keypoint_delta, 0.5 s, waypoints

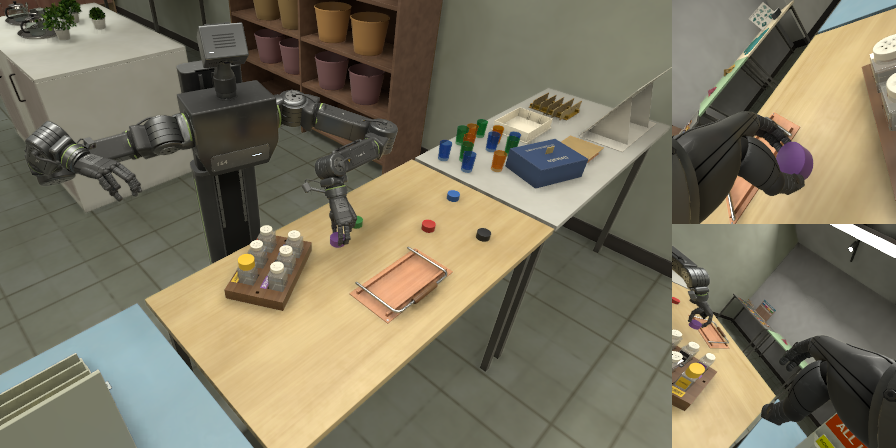R -470 616 894, 47 87 -18, 81 -50 -31, 55, tips 12 6 104, 20 73 105, 5 73 105, -8 34 55, -18 33 50. L 25 857 1040, -1 100 0, -40 0 92, 38, tips 13 -12 105, 20 -63 106, 5 -62 105, -9 -36 47, -18 -35 43. Base. Camera 970, 1 61 79, 100 -2 0

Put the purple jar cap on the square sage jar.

R500500500502498498495504501t500500500i500500500m500501500r500500499l500500500 L375462415497500477507499519t502478495i499511498m500510497r501501500l501502501 B500500500
